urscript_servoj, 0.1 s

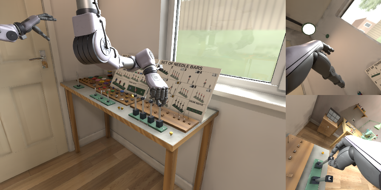R joints -15 9 93 -22 -104 127, 219 -434 136, -6 -4 -100, -61 -79 6, 3, tips 15 33 124, 21 58 125, 5 44 68, -12 41 60, -27 39 54. L joints -58 15 135 1 28 -1, 288 257 449, 92 -15 -37, -34 20 -92, 96, tips 15 12 123, 26 -105 124, 5 -106 125, -16 -106 122, -40 -102 103. Torso joints 771. Base. Camera -446 -621 434, 87 35 -35, 38 -92 1
servoj([-0.2691, 0.1649, 1.6236, -0.3789, -1.8149, 2.2211]) # right
rq_move(248) # right
set_thumb([0.015, 0.033, 0.124]) # right
set_index([0.021, 0.058, 0.125]) # right
set_middle([0.005, 0.044, 0.068]) # right
set_ring([-0.012, 0.041, 0.060]) # right
set_little([-0.027, 0.039, 0.054]) # right
servoj([-1.0059, 0.2550, 2.3573, 0.0092, 0.4963, -0.0104]) # left
rq_move(0) # left
set_thumb([0.015, 0.012, 0.123]) # left
set_index([0.026, -0.105, 0.124]) # left
set_middle([0.005, -0.106, 0.125]) # left
set_ring([-0.016, -0.106, 0.122]) # left
set_little([-0.040, -0.102, 0.103]) # left
set_torso([0.771])
set_base([0.000, 0.000, 0.0000])

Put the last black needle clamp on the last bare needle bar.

rq_move(255) # right
set_thumb([0.015, 0.034, 0.124]) # right
set_index([0.021, 0.057, 0.125]) # right
set_middle([0.005, 0.044, 0.069]) # right
set_ring([-0.012, 0.041, 0.061]) # right
set_little([-0.027, 0.038, 0.055]) # right
